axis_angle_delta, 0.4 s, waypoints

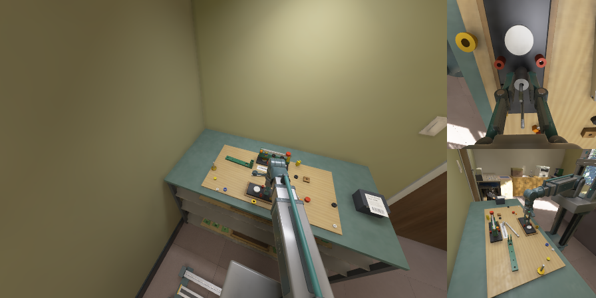R 568 137 60, 0 0 -100, 100 1 0, 19. Base. Camera 32 201 844, 68 27 -69, 37 -93 0

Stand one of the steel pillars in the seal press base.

position: 0.0 0.0 -0.2; rotation: -0.74 -0.67 -0.05 0.1; gripper: 3.1
base: 0.0 0.0 0.0
